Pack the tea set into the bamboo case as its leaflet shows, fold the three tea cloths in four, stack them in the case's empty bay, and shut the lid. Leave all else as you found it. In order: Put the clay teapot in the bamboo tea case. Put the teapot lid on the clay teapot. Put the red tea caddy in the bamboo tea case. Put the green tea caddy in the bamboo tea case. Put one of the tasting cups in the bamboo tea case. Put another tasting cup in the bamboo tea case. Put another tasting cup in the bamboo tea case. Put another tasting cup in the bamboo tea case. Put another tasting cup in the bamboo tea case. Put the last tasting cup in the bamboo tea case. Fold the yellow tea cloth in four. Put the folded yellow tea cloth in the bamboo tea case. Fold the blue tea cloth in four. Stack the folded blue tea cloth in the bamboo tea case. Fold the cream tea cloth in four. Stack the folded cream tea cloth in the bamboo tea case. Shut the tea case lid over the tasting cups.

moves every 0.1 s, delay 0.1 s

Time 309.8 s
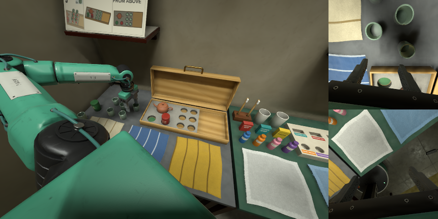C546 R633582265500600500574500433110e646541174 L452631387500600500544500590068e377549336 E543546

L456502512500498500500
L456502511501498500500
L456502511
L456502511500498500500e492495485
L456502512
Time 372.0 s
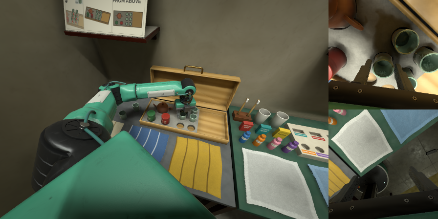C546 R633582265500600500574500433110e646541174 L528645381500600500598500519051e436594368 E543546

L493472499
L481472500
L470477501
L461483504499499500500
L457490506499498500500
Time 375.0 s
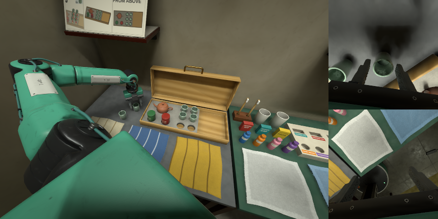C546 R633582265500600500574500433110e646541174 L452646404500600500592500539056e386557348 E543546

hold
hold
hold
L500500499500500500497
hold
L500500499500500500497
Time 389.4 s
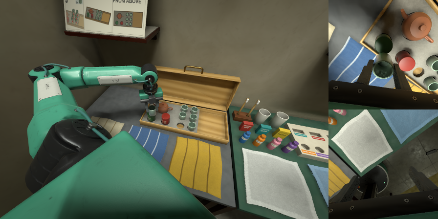C546 R633582265500600500574500433110e646541174 L486623372500600500597500523042e393565353 E543546

L545500488501505500500e543534522
L545501488500505500500e546530520
L544507490500504499500
L543513492500504499500
L540519493500504499500
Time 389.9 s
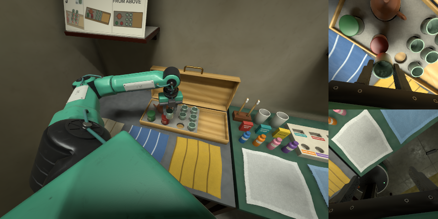C546 R633582265500600500574500433110e646541174 L507623367500600500599500516042e415584364 E543546

L537521493500504500500
L527523496
L516524498
L506521500
L502515500
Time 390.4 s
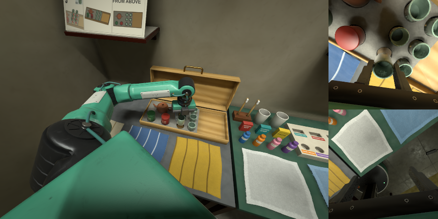C546 R633582265500600500574500433110e646541174 L523634365499600500599501511042e431594366 E543546

L501508500
hold
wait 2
L499501499
L499504499
L499507499
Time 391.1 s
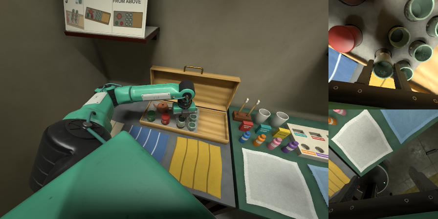C546 R633582265500600500574500433110e646541174 L524638365500600500599500511042e432596366 E543546

L499510500
L500512500
L500513499
L499511499
L499510498
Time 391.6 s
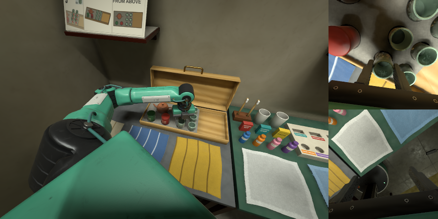C546 R633582265500600500574500433110e646541174 L524643366500600500599500511043e432597365 E543546

L500505499
hold
hold
L500501499500500500509
hold
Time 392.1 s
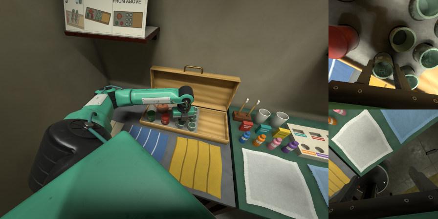C546 R633582265500600500574500433110e646541174 L524646365500600500599500511042e432598365 E543546

hold
L499500500
hold
hold
hold
L499494499
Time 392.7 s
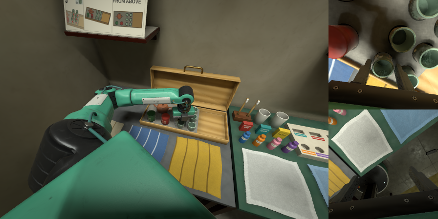C546 R633582265500600500574500433110e646541174 L524646365499600500599501511051e432598365 E543546

L499487499
L499477498500501500500
L498471495500502500500
L496468489500506500500
L493467483500510500500
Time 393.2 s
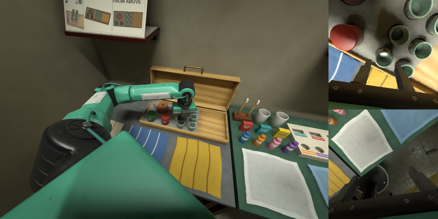C546 R633582265500600500574500433110e646541174 L524637364500600500600500510051e432595366 E543546

L491467477500513500500
L490468475500514500500e499480507
L492474478500512500500e500480507
L494482484500509500500e499481506
L497491492499505500500e500490503
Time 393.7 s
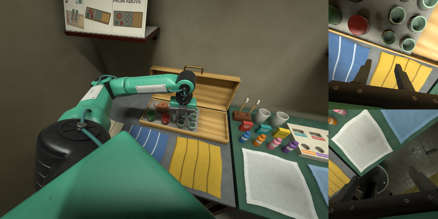C546 R633582265500600500574500433110e646541174 L520619353500600501599500487051e431587369 E543546

L498497498e501495501
L499501499
hold
L500501499
L502500499
L504500499 B499501502
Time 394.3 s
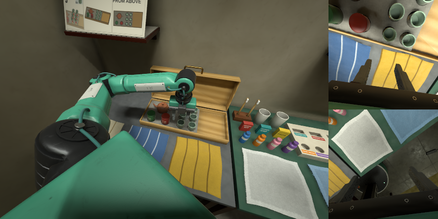C546 R633582265500600500574500433110e646541174 L519618352500600500599500484051e431584370 E543546

L507501499500501500500 B498501505
L508501499500502500500 B497501508
L511501499500502500500 B497502510
L514500498500502500500 B496503512
L516501498500503500500 B495503513
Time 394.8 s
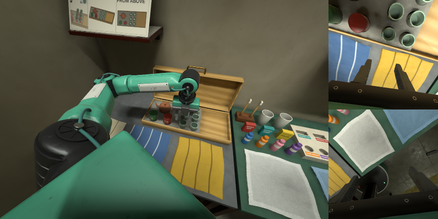C546 R633582265500600500574500433110e646541174 L524618352500600500598500482051e435585371 E543546

L518501498501503500500 B494502515
L521500496501503499500 B494503517
L524500496500504499500 B494503518
L525501496500504500500 B493504520
L526501496500504500500 B492504521
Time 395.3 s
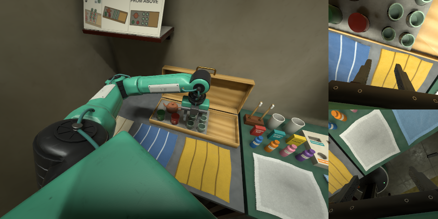C546 R633582265500600500574500433110e646541174 L534618351500600500597500477051e447587372 E543546

L527500494500504500500 B492505522
L528500494500505499500 B492504523
L530501494500505499500 B492504524
L530501493500505500500 B491504525
L530500491501505500500 B491505525
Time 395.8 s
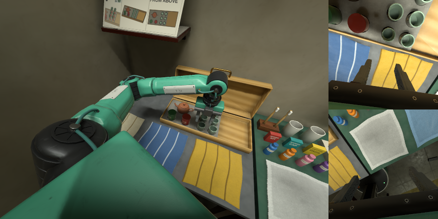C546 R633582265500600500574500433110e646541174 L549618348500600500595500469051e462589372 E543546

L530501491501505499500 B491505525
L530500491500505499500 B491505525
L530501490500505500500 B491505525
L529501489500505500500 B491505525
L528500489500505499500 B492505524
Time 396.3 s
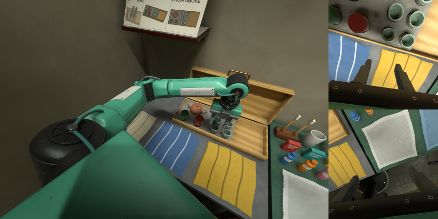C546 R632582265500600500574500433110e646541174 L565618344500600500592500460051e479588369 E543546

L527500490500505499500 B492504524
L526501490500504500500 B492504523
L525501490500504500500 B492504521
L523500489500504499500 B493504520
L520500490500504499500 B494503519
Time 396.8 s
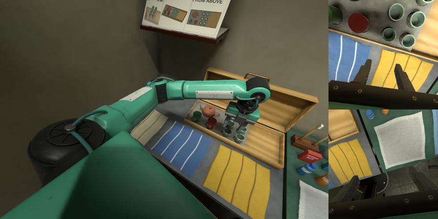C546 R632582265500600500574500433110e646541174 L579618339499600500588500453051e493587365 E543546

L519501491500503500500 B494503517
L517500491500503500500 B494503515
L515500492500503499500 B495503513
L512500494501502499500 B496502512
L510501495500502500500 B497502510
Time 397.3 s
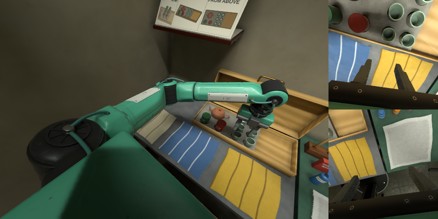C546 R632582265500600500574500433110e646541175 L588618334500600500586500448051e502585361 E543546

L507501496 B497502508
L504500496500501500500e506502496 B498501505
L502500497 B499500503
hold
hold
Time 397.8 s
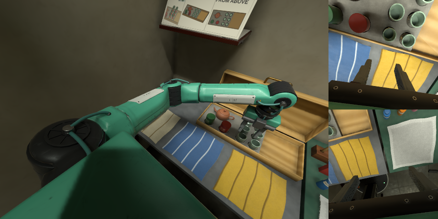C546 R633582265500600500574500433110e646541174 L593617332500600500584500446051e507585359 E543546

hold
hold
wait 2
E489500
E463502
E428504
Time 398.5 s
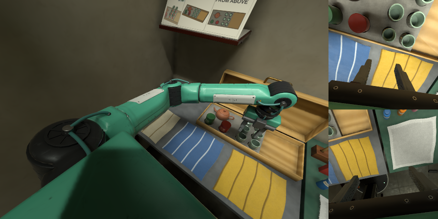C546 R632582265500600500574500433110e646541174 L593618332500600500584500446051e507585359 E543546

E395507
E375508
E371508
E385507
E416505
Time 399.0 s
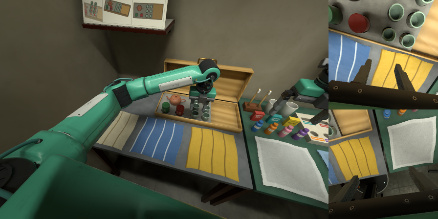C547 R606581318500600500595500470110e656540241 L542617362500600500599500486051e452585350 E518547

hold
hold
hold
hold
hold
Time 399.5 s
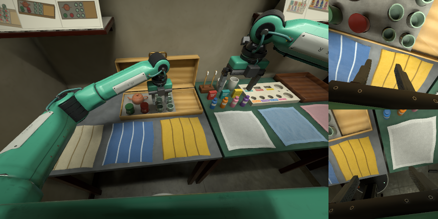C549 R569581350500600500600500506110e643540296 L493617369500600500597500522051e414584326 E497549

hold
hold
R497505493500500500497 L502502499
R495512486500500500490 L504503498500501500500e501493502
R492520477500499500500 L508506497500502500500e502487504
R490525471500499500493 L511507496500502500500e504486505
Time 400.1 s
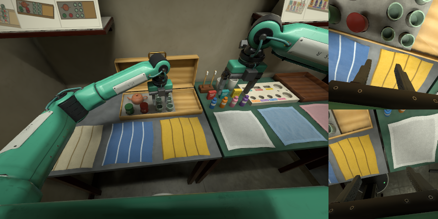C549 R567584347500600500600500506100e643541296 L494618369500600500598500522051e414584326 E497549

R489528467 L515510495500503500500e509494504
R489528467500499500494 L517511495500504500500
R488529467 L518512496500504500500
R488529467500499500493 L519512496500504499500
R487529469 L519512495500504499500
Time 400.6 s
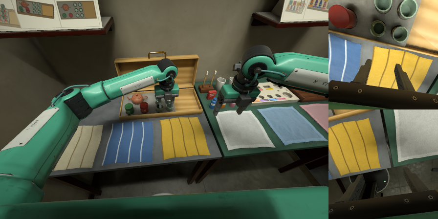C549 R561598331500600500600500508080e646545293 L503623367499600500599501516051e419581328 E497549

R485529472500499500494 L518512495501503500500
R480530480e491506515 L518513495501503500500
R475532488500500500495 L517514496500503500500
R472533493 L516515496500503499500
R471533495500500500494 L514516497
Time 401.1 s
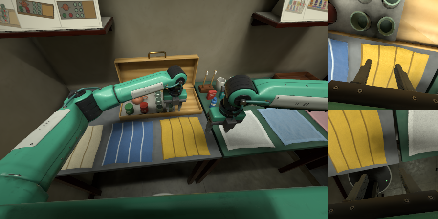C549 R552614321500600500600500509069e643550299 L512629366500600500599501510051e427583329 E497549

R471533496 L514517497
R471533496500500500495 L512519498500500500500
R471533496 L512519497
R470533496501500501495e470516526 L511519498
R470533496e469517524 L510516498
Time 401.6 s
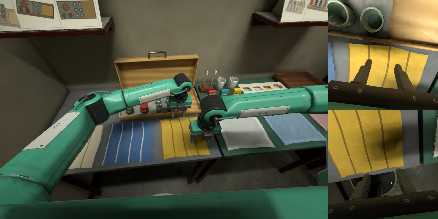C549 R539629319501600500600499509058e629559314 L519638365500600500600500509051e433587328 E497549

R472532496500500500497 L509514498
R477526497500500500500 L506510498
R484519497 L503508498
R491509498 L501503499
hold
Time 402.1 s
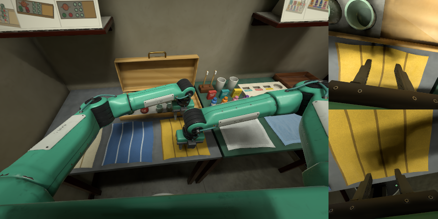C549 R526644317500600500600500508050e616567323 L523644364500600500600500509051e437590327 E497549

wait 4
R500501499
L499501499
hold
hold
hold
R500505499 L499504499
R500510499 L499509499
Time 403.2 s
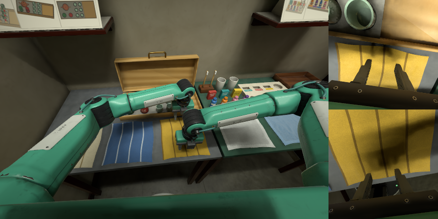C549 R525644317500600500600500508050e615568324 L523644364500600500600500509051e437590327 E497549

R501515499 L499515499
R502517500 L500517499
R501516499 L500515499
R500512499 L500511499
R500507499 L499507499
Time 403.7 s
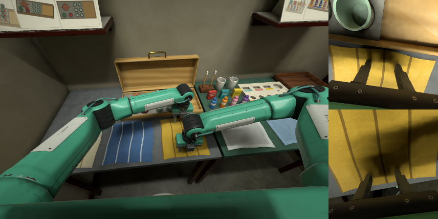C549 R526651317500600500600500508050e615572323 L523651364500600500600500509051e438593326 E497549

R500504499 L499505499
hold
hold
L500500499500500500497
L500500499500500500509
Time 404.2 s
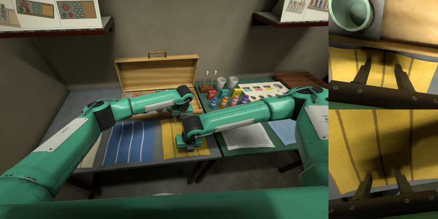C549 R526653317500600500600500508050e615573323 L523653364500600500600500509050e438594326 E497549

hold
hold
R499502499 L499502499
R499503499
L499502499
R500501500
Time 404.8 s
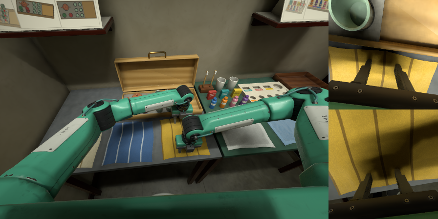C549 R526653317500600500600500508050e615573323 L523653364500600500600500509050e438594326 E497549

hold
hold
R500502499
R500503499
R500503499
hold
hold
R500503499500500500494 L499502500500500500494
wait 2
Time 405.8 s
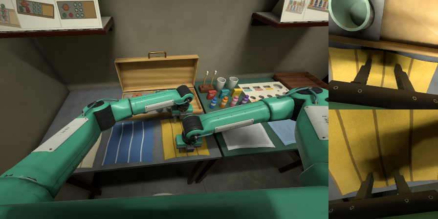C549 R526653317500600500600500508044e615573323 L523653364500600500600500509044e438594326 E497549

L500502499500500500497
hold
hold
R500503499500500500494 L500502499500500500496
hold
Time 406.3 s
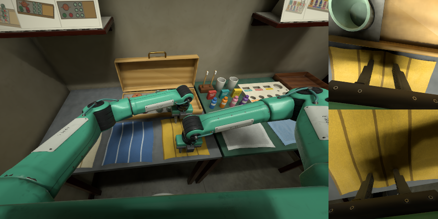C549 R526653317500600500600500508043e615573323 L523653364500600500600500509038e438594326 E497549

hold
hold
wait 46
R500503499500500500493 L499502499500500500494
hold
hold
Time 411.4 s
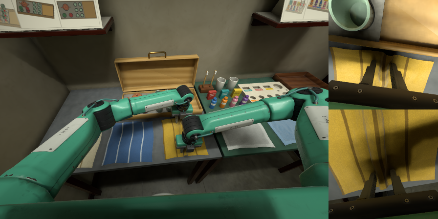C549 R526653317500600500600500508031e615573323 L523653364500600500600500509032e438594326 E497549

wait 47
R500503499500500499494 L500502499500500500494
hold
hold
L499502499500500500497
hold
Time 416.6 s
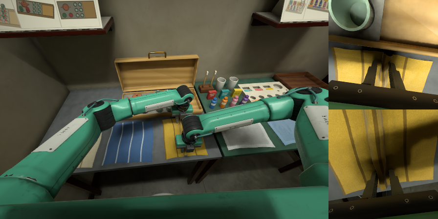C549 R526653317500600500600500508025e615573323 L523653364500600500600500509023e438594326 E497549

hold
R500503499500500500494 L500502499500500500496
hold
hold
R500503499500500500497
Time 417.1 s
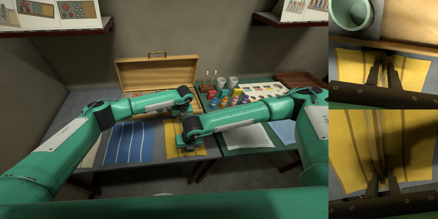C549 R526653317500600500600500508019e615573323 L523653364500600500600500509019e438594326 E497549

hold
hold
R500503499500500500496 L499502499500500500494
hold
hold
